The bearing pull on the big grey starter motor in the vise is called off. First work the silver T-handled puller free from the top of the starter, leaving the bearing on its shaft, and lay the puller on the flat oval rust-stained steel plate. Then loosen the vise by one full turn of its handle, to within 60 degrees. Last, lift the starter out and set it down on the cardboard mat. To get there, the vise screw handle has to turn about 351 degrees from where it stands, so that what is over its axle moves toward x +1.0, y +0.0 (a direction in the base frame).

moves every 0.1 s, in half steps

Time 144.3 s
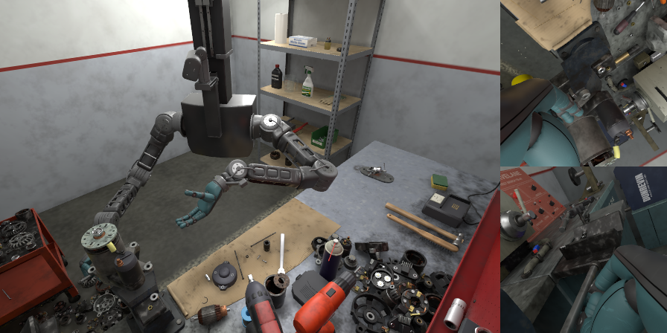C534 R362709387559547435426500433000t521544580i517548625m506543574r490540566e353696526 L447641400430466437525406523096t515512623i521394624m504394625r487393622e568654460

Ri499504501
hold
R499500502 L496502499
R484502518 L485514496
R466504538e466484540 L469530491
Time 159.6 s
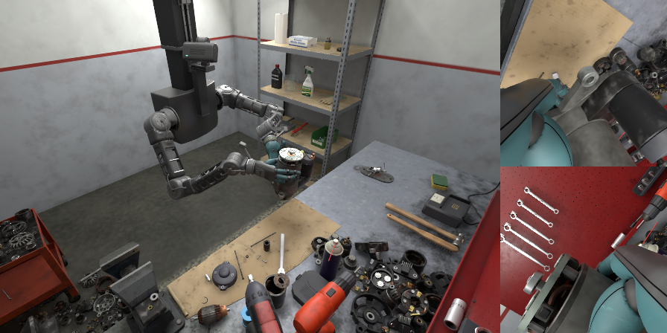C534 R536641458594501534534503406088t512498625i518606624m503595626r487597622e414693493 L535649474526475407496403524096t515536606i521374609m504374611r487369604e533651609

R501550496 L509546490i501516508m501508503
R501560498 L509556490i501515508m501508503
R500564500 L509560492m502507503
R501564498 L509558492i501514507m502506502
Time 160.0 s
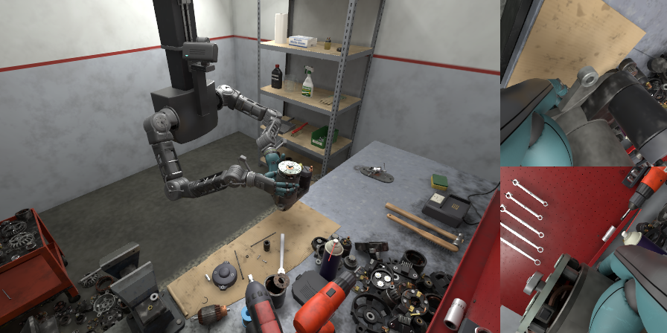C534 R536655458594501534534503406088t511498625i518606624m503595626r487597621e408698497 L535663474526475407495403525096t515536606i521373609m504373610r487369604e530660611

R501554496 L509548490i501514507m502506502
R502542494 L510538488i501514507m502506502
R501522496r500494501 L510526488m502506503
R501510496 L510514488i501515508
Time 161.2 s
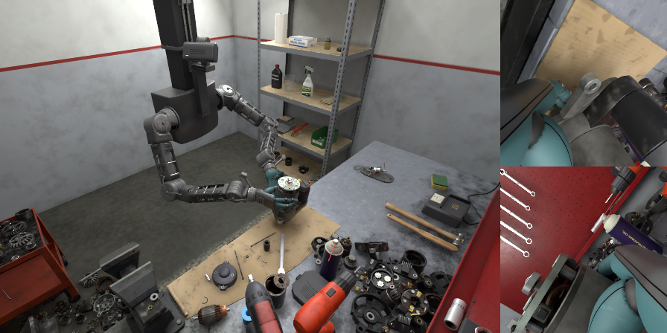C534 R536675458594500534534502406087t513497625i519604625m503594626r487595622e403701499 L535686476526472407494404527096t515536606i521380613m506374611r487369604e525672614

Li501497498m498496497
Rt500537500r501495500 Li501495497
Li500493496
Li499493496
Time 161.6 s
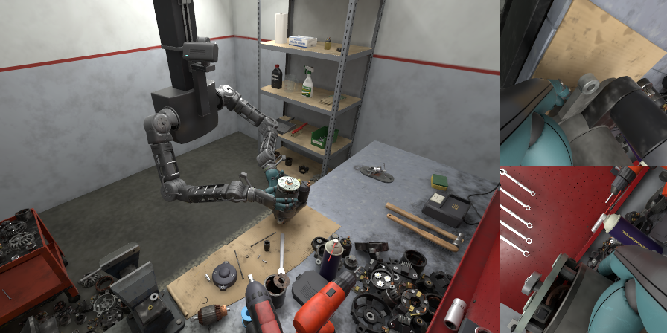C534 R536675458594500534534502406087t513497624i519603625m504594626r488595622e403701499 L535686476526472408493404528096t515536606i522375610m504370608r487369604e525673614

Li499495497
L499498498
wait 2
Rt499537500i500482504m501489499
hold
L499500504
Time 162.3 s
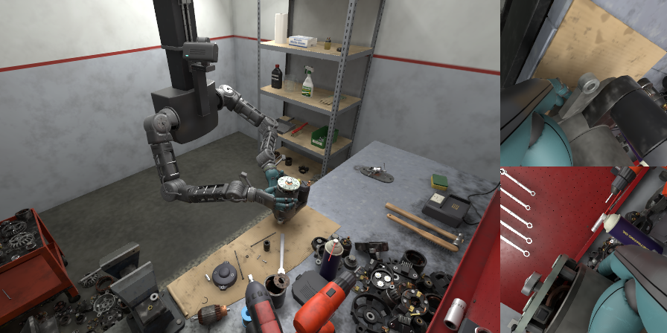C534 R536675458594500535535502406087t512497624i519603625m504594626r488595621e403701499 L535686476526472408493404528096t515536606i521370607m504370608r487369604e525673614

L496506513
L492510527
L488510540
L484506556
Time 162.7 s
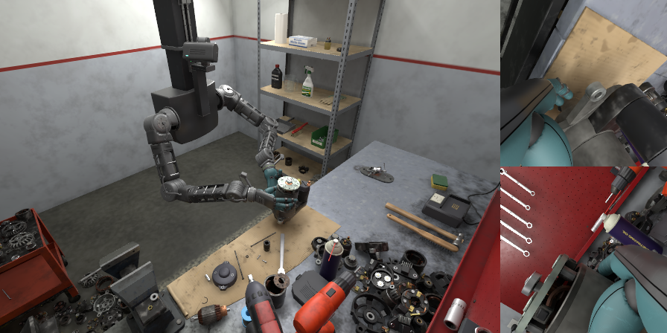C534 R536675458594500535535502406087t512497624i519603625m504594626r488595621e403701499 L533687481526472408493404528096t515536606i521370607m504370608r487369604e526675619

L482500570
R499492496496500499500 L480488576
R501492498496500501500 L481472574498500499500
R504492499493500502500 L483456566
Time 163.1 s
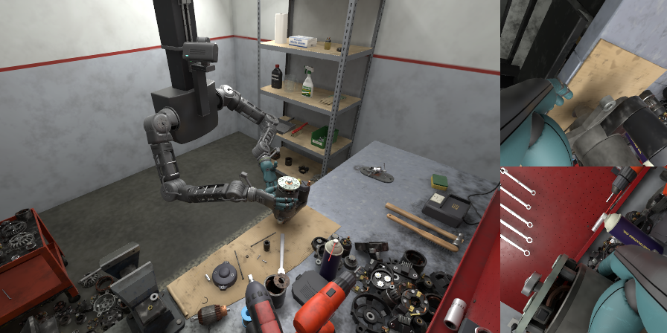C534 R536675459594500535535502406087t512497624i519603625m504594626r488595621e403701499 L530686495526472408493404527096t515536606i521370607m504370608r487369604e528675634

R507492504490500505500 L483446560
R510490509488502507500e509496498 L484440556
R515490515485502510500e512498501 L484440556e511476547
R518490518482500511500e517498505 L487454544e506482537
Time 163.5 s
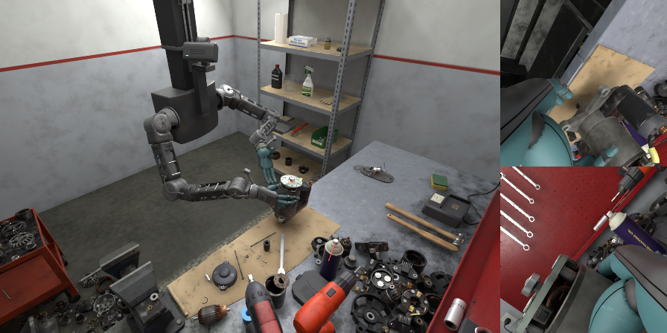C534 R539675462594509534534498406087t512497624i519603625m504594626r488595621e405700500 L526673509526471408493404528096t515536606i521370607m504370608r487369604e531670644

R520490518480500513500e521498508 L494478521
R518490516480502513500e521496506
R516490515480502513500e521496506
R516490515482500511500e517494499
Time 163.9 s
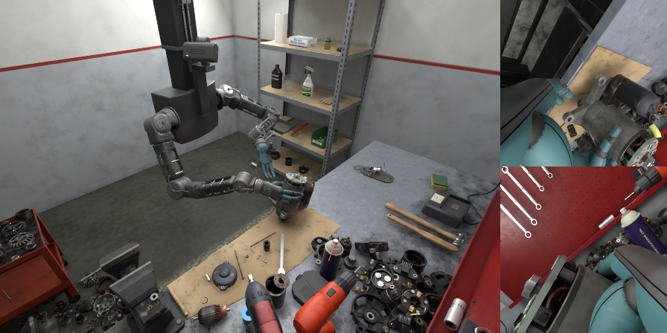C534 R544676467592522532535490407087t510497624i519603625m504594626r488595621e410700502 L525671512526471408493404528096t515536606i521370607m504370608r487369604e531669647

R517490513482500511500e512488487
R516490509482502511500t504537500i499484503e511486482
R513488504484502512500e514486487 L499498496
R512488503487502509500t506538500e513488489
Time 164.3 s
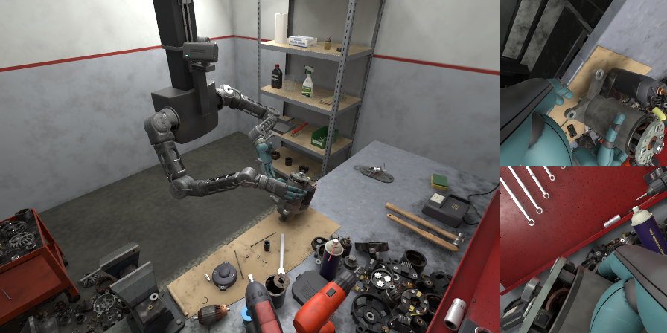C534 R548678472589535529536484408088t508495624i519602625m504593626r488595621e414698502 L525671512526471408493404528096t515536606i521370607m504370608r487369604e531669647

R508486500490502507500e508488486
R503482497492500506500t508539501i500486503m501491499e504488480
R502480494i502481504m501489499r500495500e500488479
R502480494496500499500e499490483
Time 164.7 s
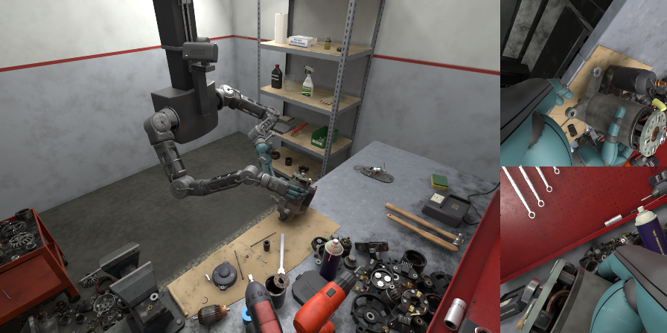C534 R550680473587540527537482409088t507495623i518602625m504593626r488595621e415697499 L525671512526471408493404528096t515536606i521370607m504370608r487369604e531669647

Re499492489
Rt507539501i501484503r500494500
Rt508539501i501483503
hold
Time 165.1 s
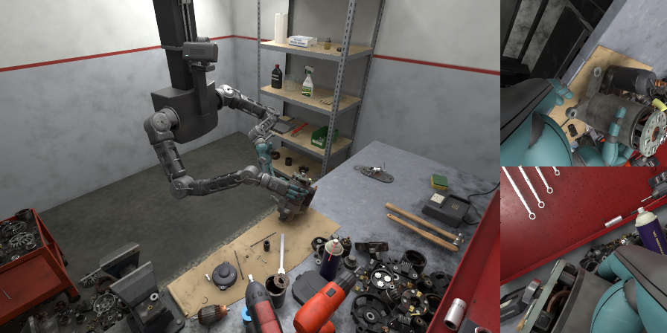C534 R550679473588540527536481409087t507494623i519601626m504593626r487594621e415696499 L524671512526471408493404528096t515536606i521370607m504370608r487369604e531669647

hold
Rr501496500
hold
hold
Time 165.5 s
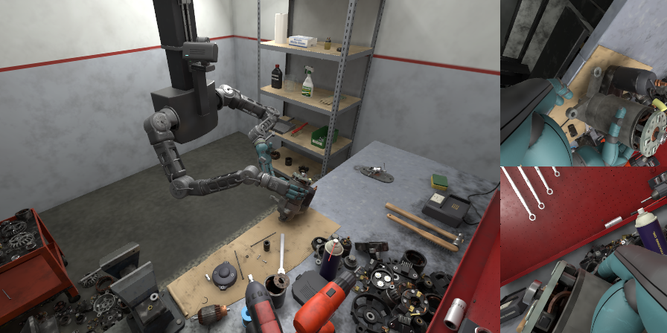C534 R550679473588539527536481409087t506494623i518600626m504593626r487594621e415696499 L524671512526471408493404528096t515536606i521370607m504370608r487369604e531669647

L507498496
hold
L506496495
hold
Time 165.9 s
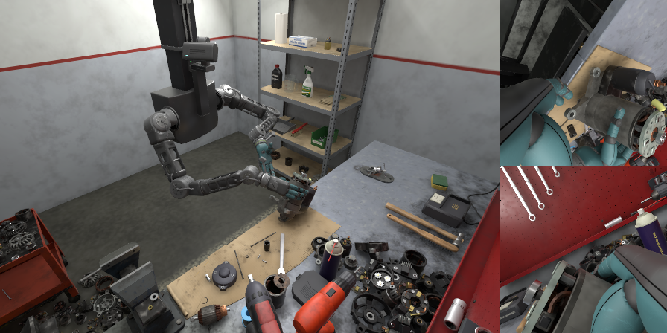C534 R550679473588539526536481409087t506494623i518600626m504593626r487594621e415696499 L525670512526471408493404528096t515536606i521370607m504370608r487369604e531669647

hold
hold
hold
hold
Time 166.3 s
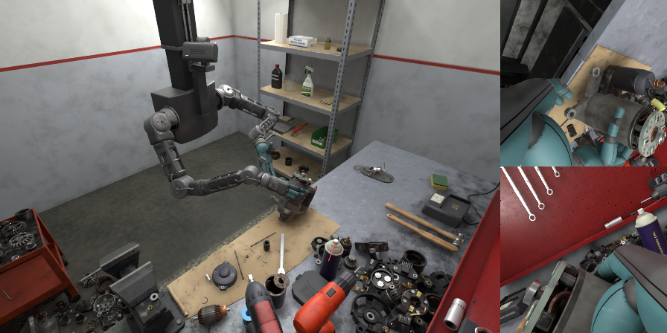C534 R550679473588539526536481409087t506494623i518600626m504593626r487594621e415696499 L525670512526471408493404528096t515536606i521370607m504370608r487369604e531669647

hold
hold
hold
hold
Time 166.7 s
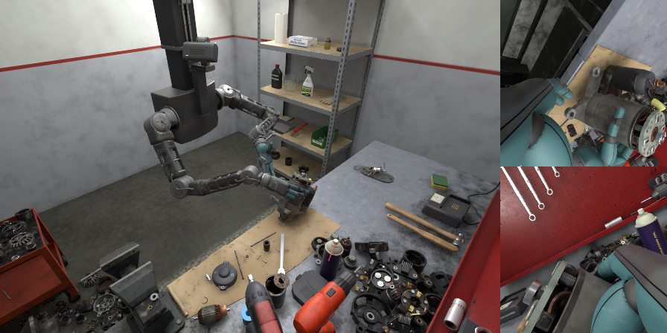C534 R550679473588539526536481409087t506494623i518600626m504593626r487594621e415696499 L525670512526471408493404528096t515536606i521370607m504370608r487369604e531669647

hold
hold
hold
hold
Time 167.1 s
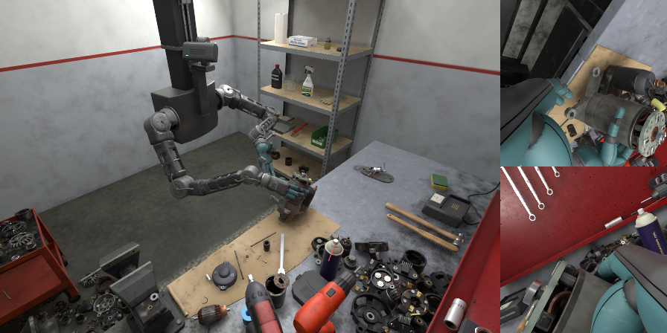C534 R550679473588539526536481409087t506494623i518600626m504593626r487594621e415696499 L525670512526471408493404528096t515536606i521370607m504370608r487369604e531669647

R501490496
R501496496
R501500498
R501504498
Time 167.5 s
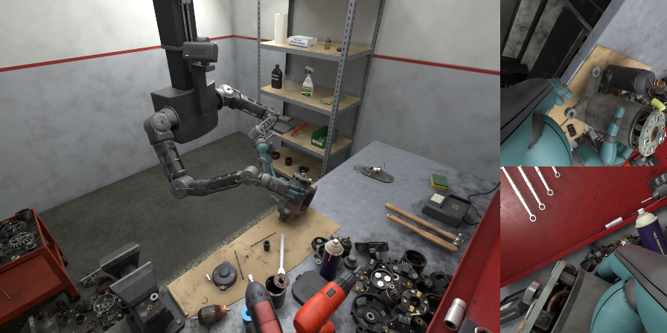C534 R550679473588539527536481409087t507494623i519600626m504593626r487594621e415696499 L525670512526471408493404528096t515536606i521370607m504370608r487369604e531669647

R501504498 L502500499
hold
Rt506539501
hold
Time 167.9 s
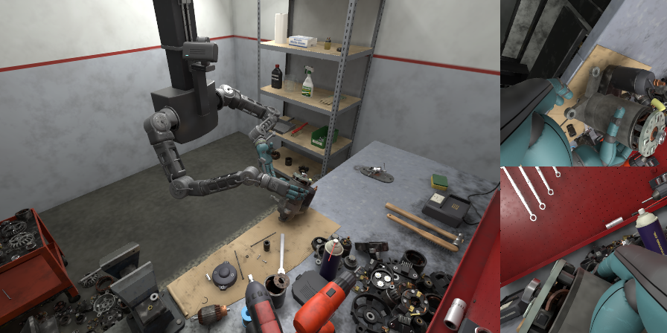C534 R550679472588539527536480409087t509494623i520600626m504592626r488594621e414696499 L525670512526471408493404528096t515536606i521370607m504370608r487369604e531669647

hold
hold
R498494499500500500500t504539501
hold
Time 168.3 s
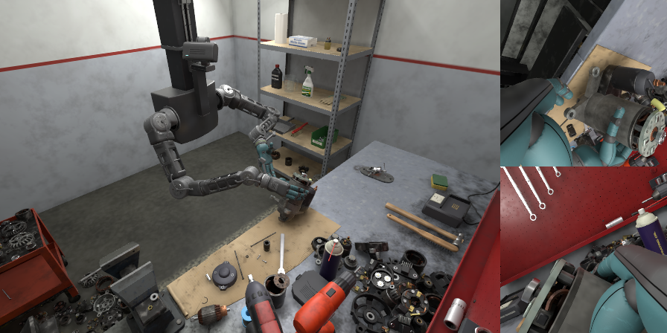C534 R550679472588540527537480409087t509494623i520600626m504593626r488594621e414696499 L525670512526471408493404528096t515536606i521370607m504370608r487369604e531669647

R501494498
hold
R502500499t504535502i500485503m500491499
Rt501516503i500493502m500496500r500498500
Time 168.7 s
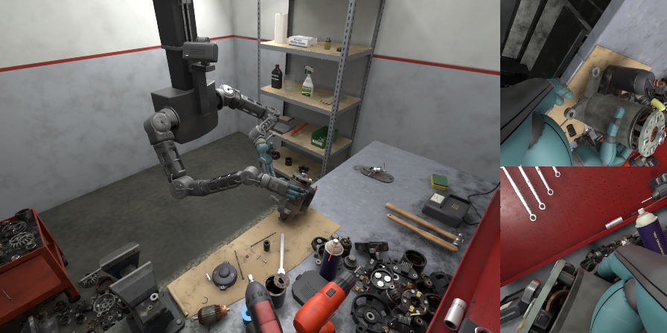C534 R550679472588539527536481409087t508494623i520600626m504593626r488594621e414697499 L525670512526471408493404528096t515536606i521370607m504370608r487369604e531669647

Rt500499500i500501500m500501500r500501500
Rt500498500i500503499m500503500r500503500
Rt500497500i500505498m500505500r500505500
Rt503493498i501514493m500517498r500514498
